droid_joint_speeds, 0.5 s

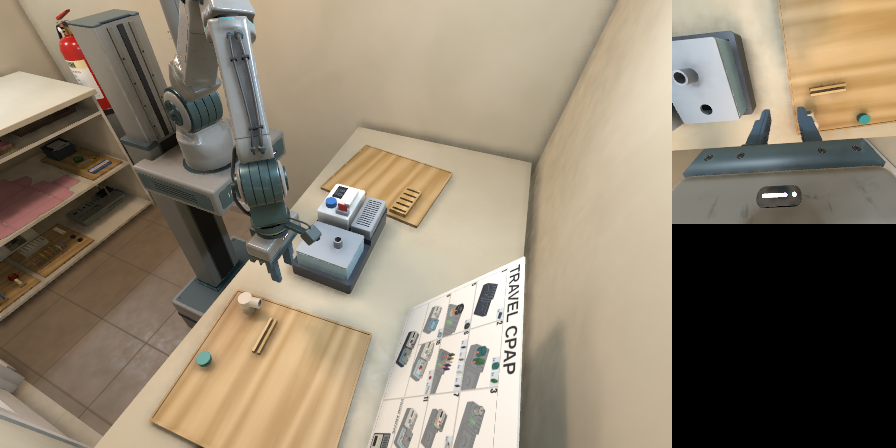R joints 14 33 -24 112 21 39 -50, 459 -252 136, 1 0 -100, 1 -100 0, 38. Torso joints 536. Base. Camera 749 -572 679, -32 63 -71, 90 43 -2

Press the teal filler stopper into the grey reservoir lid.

[0.62, 0.33, 0.07, -0.31, 0.11, 0.00, -0.58, 0.66, -0.002, 0.000, 0.000, 0.000]
